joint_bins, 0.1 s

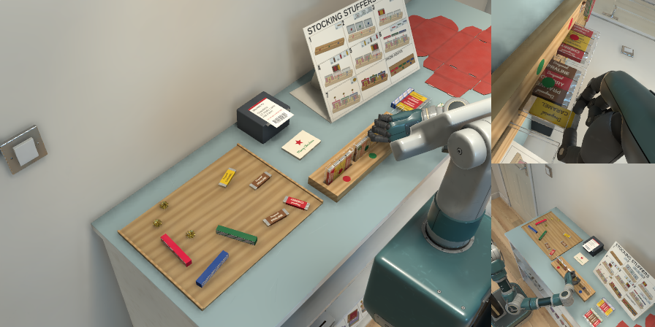R joints -6 34 46 92 99 -84 -144, 454 -465 94, 93 -1 -36, 1 100 -1, 9, tips 18 30 106, 18 64 108, 7 44 65, -10 42 57, -22 41 52. Torso joints 719. Base. Camera -89 588 1149, 48 -49 -73, -72 -69 -2

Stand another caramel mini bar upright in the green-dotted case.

128 128 128 128 128 128 128 20 128 128 128 128 129 129 128 128 128 128 128 128 128 128 128 128 128 128 128
